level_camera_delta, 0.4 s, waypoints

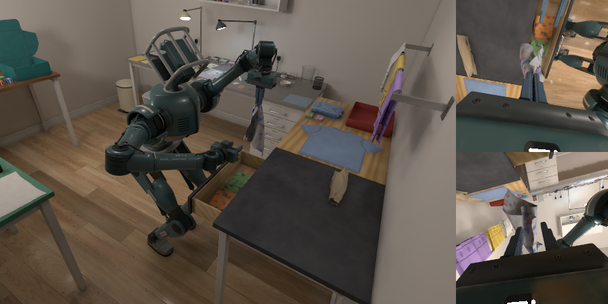R 73 616 948, 50 20 84, -86 1 51, 36. L 158 445 1035, 1 100 1, -85 0 53, 2. Base. Camera 1592, 4 57 82, 100 -6 0

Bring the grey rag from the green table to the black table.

R496500505 L500500500500513500498 B500500500
